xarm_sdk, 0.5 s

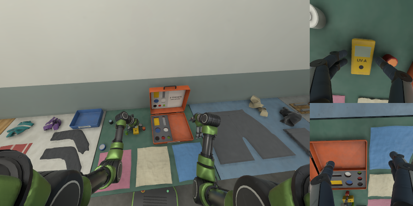R 507 -281 184, 0 0 -100, -98 -21 0, 126, tips 0 -75 146, 12 74 147, -12 74 147. L 565 200 32, 7 1 -100, 20 -98 0, 65, tips 0 42 145, 12 -41 146, -12 -41 146. Base. Camera 113 3 900, 67 3 -74, 4 -100 0
right.set_servo_cartesian([507.4, -280.6, 184.2, 179.8, 0.1, -78.1])
right.set_gripper_position(850)
right.move_thumb(0.0, -74.9, 145.6)
right.move_index(11.5, 73.6, 146.7)
right.move_middle(-11.5, 73.6, 146.7)
left.set_servo_cartesian([565.3, 199.7, 31.6, -180.0, -3.9, 11.6])
left.set_gripper_position(441)
left.move_thumb(0.0, 41.6, 145.4)
left.move_index(11.5, -40.9, 146.5)
left.move_middle(-11.5, -40.9, 146.5)
base.move(0.0, 0.0, 0.0)

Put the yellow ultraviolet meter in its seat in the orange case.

right.set_servo_cartesian([507.4, -280.6, 184.3, 179.8, 0.1, -78.1])
left.set_servo_cartesian([565.9, 200.5, 26.4, -180.0, -4.0, 11.6])
left.set_gripper_position(444)
left.move_thumb(0.0, 41.9, 145.4)
left.move_index(11.5, -41.2, 146.5)
left.move_middle(-11.5, -41.2, 146.5)
base.move(-0.2, 0.0, 0.0)
